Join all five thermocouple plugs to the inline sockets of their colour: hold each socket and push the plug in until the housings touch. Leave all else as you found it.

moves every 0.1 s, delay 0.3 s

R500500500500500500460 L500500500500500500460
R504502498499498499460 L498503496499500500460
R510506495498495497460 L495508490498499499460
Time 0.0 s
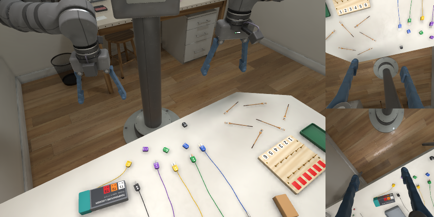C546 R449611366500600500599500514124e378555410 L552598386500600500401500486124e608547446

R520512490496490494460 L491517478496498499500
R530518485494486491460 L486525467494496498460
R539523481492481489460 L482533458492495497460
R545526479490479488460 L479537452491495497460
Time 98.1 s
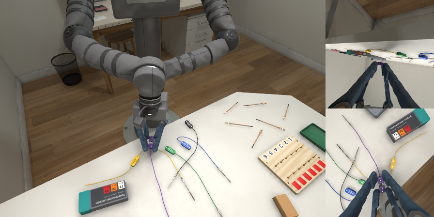C546 R488640335497596472400499510014e426578407 L489638344494539408600501493015e568595438

R501501503 L501499496
R501501504
R502501505 L501499495
R502501507 L501498493
R503501509
R503501510
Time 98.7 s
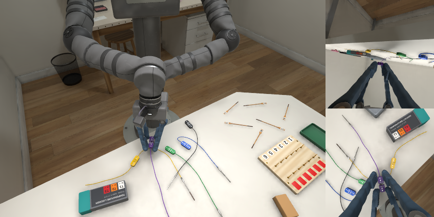C546 R488640336496596471401499510014e426579407 L489638344493539408600501493015e568595438

hold
hold
R502501504 L501498495
R502501502 L501499496
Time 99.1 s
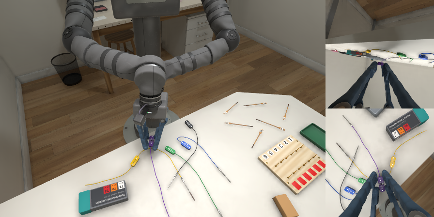C546 R488640337496596471401499510014e425579407 L489638344493539408600501493015e568595438

hold
R501501502 L501499497
hold
hold
hold
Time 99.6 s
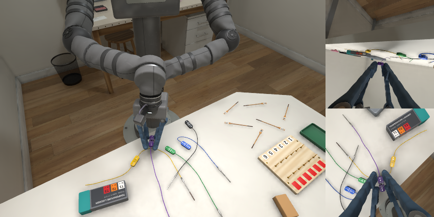C546 R489640337496596471401499510014e425579407 L489638344493539408600501493014e568595438

R500500501 L500499498
R500500500 L500499499500500500510e500497498
L500499499500500500506e500497498
Le500497498
hold
L500501501
L500505505
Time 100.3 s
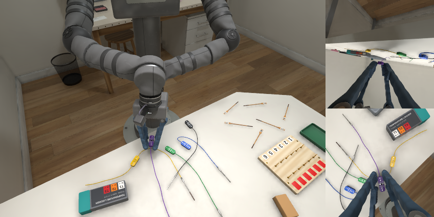C546 R489640337497596472400499510014e425579407 L489638344494539408600501493024e568595438

L500510509
L501514513
L501514513
L501509509
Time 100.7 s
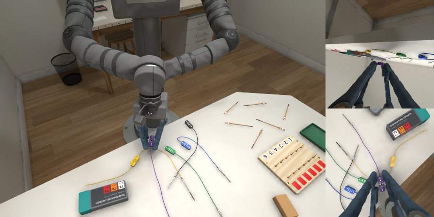C546 R489640337497596472400499510014e425579407 L489639345493539408600501493021e568595438

L500505505
hold
L500500500500500500488
L500500500
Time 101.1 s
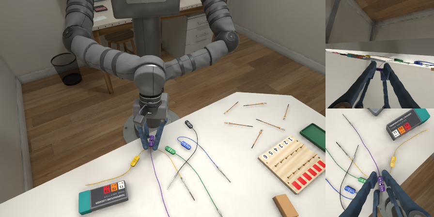C546 R489640337497596472400499510014e425579407 L489643349493539408600501493021e568598440

hold
hold
hold
hold
hold
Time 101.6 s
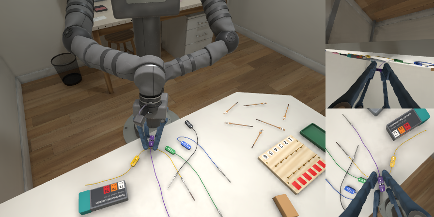C546 R489640337497596472400499510014e425579407 L489643349493539408600501493012e568598441

R501500501 L501499497
R501501502 L501499495
R502501505 L501499494
R502501507 L501499494
R502501508
R503501508 L501498494
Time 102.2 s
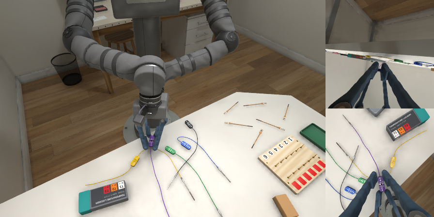C546 R488640337497596471401499510014e425579407 L489643349493539408600501493008e569598441

R502501506
hold
R502502504 L501499495
L501499496
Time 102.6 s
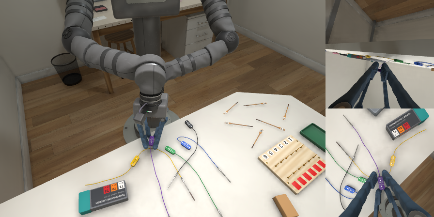C546 R489640338496596471401499510014e424580407 L489643349493539408600501493008e568598440

R502501503
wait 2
R501501501 L500499498499500500513
R500500500 L500499499
L500497498
L499494496
L499489492
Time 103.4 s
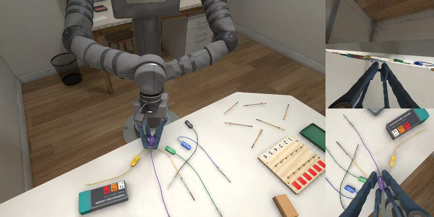C546 R489640338497596471401499510014e425580407 L490643349493539408600501493008e569598441

L499485489
L500488491
L500494495
hold
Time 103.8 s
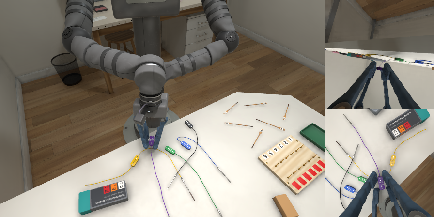C546 R489640338497596472400499510014e425579407 L489641347493538408600501493021e568597440

L500499500500500500479
hold
hold
hold
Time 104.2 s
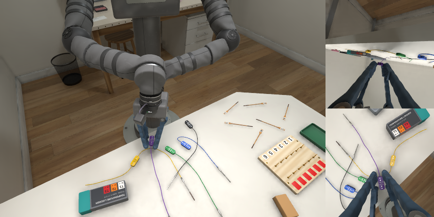C546 R489640338497596472400499510014e425579407 L489638345493538408600501493021e568595438

hold
hold
hold
R500500499
L500501501
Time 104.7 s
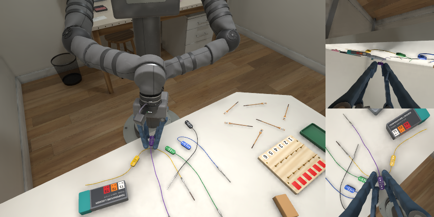C546 R489640338497596472400499510014e425579407 L489638345493538408600501493015e568595439

R499500499
hold
hold
L500500501501500500511
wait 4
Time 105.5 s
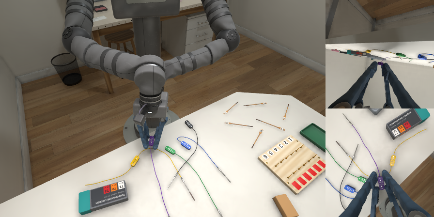C546 R489640338497596472400499510014e425579407 L489638345493539408600501493015e568595439

hold
R499499500500503500500 L500499504
R497497502501509499500 L501496511
R494495503502517498500 L503493517
R491495506504527497500 L506490519
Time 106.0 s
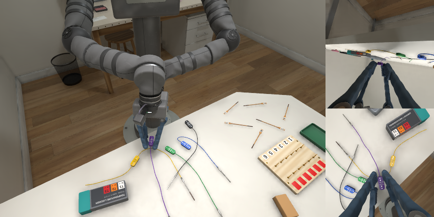C546 R488640338497596472401499510014e425579407 L489638345493539408600501493026e568595439

R487497507505535498500 L510489518
R486500508505540498500 L513488516
R485502508504542499500 L515487515
R484504508503543500500 L516486515e519495507
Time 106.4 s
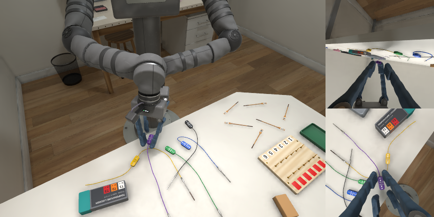C546 R486638339493597476406502533014e425579407 L491635351493539408600501493026e571596440

R484506509502543501500 L517486516e520494508
R485508509501543502500 L518485517e521494509
R485510508500542502500 L519485518e521495510
R486511508500539503500 L519484518e521495511
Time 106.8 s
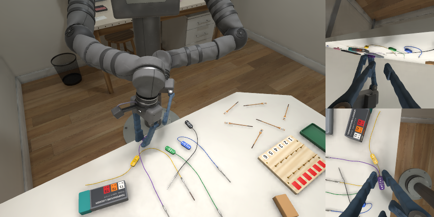C546 R481639342485598486434500575014e428578407 L496631357493539408600501493026e578596443

R488513507499535503500 L518485517e520495511
R490514506499529504500 L517486516e518495511
R492516504499522503500 L515488514e516495509
R495517503499513502500 L512490511
